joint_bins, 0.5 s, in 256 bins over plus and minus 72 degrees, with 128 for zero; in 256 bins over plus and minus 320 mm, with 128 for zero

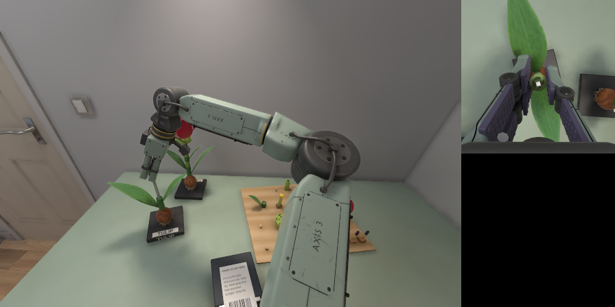R joints 20 113 -77 97 -55 75 156, 601 370 256, -11 43 -90, 97 26 0, 17. Torso joints 618. Base. Head 14 31. Camera 243 21 590, 83 21 -52, 24 -97 0

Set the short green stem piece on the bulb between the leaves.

130 119 118 139 117 116 130 30 128 128 128 128 128 128
